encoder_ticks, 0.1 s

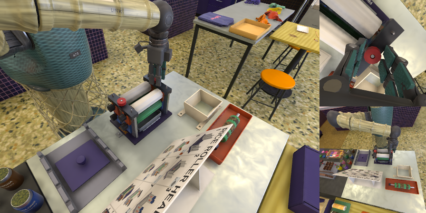R joints 121 24 69 108 -65 -75 64, 649 45 1035, 1 1 -100, -19 98 0, 37. Torso joints 583. Base. Camera 914 -418 1432, -32 60 -73, 86 51 5
3422,2322,2837,3274,1305,1191,2782,37,583,0,0,2048

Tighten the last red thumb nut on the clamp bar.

3390,2329,2874,3272,1283,1157,2493,37,583,0,0,2048
